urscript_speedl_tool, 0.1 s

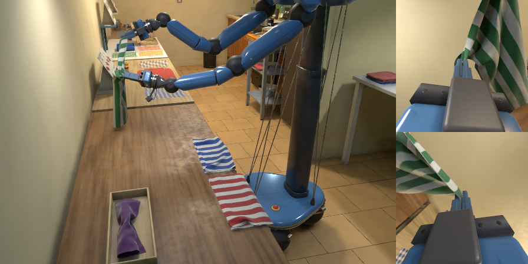R -386 267 1736, -92 35 -19, -34 -94 -7, 5. L -352 417 1557, -97 -20 12, -3 59 80, 2. Base. Camera 1540, -1 42 91, 100 2 0

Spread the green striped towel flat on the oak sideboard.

speedl(in_tool([-0.030, -0.162, -0.021, 0.12, 0.00, -0.02]), a=5) # right
rq_move(255) # right
speedl(in_tool([-0.048, 0.085, -0.097, -0.06, -0.02, 0.00]), a=5) # left
rq_move(255) # left
set_base([0.000, 0.000, 0.00])
